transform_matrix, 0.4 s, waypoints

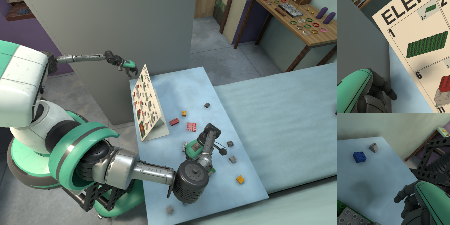R 312 -450 817, 1 0 -100, -91 41 -1, 47, tips 14 5 125, 15 91 125, 6 44 74, -10 40 66, -21 39 60. L 607 200 868, 0 0 -100, -88 47 0, 14, tips 15 -27 124, 15 -67 125, 7 -43 74, -10 -40 66, -21 -39 60. Base. Camera 39 -488 1697, 44 30 -85, 53 -85 -3
right matrix: -0.412 -0.911 0.005 0.312 -0.911 0.412 -0.001 -0.450 -0.002 -0.005 -1.000 0.817; gripper: 0.047; thumb: 0.014 0.005 0.125; index: 0.015 0.091 0.125; middle: 0.006 0.044 0.074; ring: -0.010 0.040 0.066; little: -0.021 0.039 0.060
left matrix: -0.471 -0.882 -0.002 0.607 -0.882 0.471 0.004 0.200 -0.002 0.004 -1.000 0.868; gripper: 0.014; thumb: 0.015 -0.027 0.124; index: 0.015 -0.067 0.125; middle: 0.007 -0.043 0.074; ring: -0.010 -0.040 0.066; little: -0.021 -0.039 0.060
base: 0.000 0.000 0.000

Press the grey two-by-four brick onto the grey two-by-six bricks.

right matrix: -0.412 -0.911 -0.002 0.348 -0.911 0.412 0.001 -0.464 -0.001 0.002 -1.000 0.817; gripper: 0.049; thumb: 0.015 0.003 0.125; ring: -0.010 0.041 0.065; little: -0.022 0.040 0.059
left matrix: -0.471 -0.882 -0.002 0.606 -0.882 0.471 0.003 0.200 -0.002 0.004 -1.000 0.868; thumb: 0.015 -0.026 0.124; middle: 0.006 -0.044 0.074; ring: -0.010 -0.041 0.065; little: -0.021 -0.039 0.059
base: -0.001 0.000 0.000
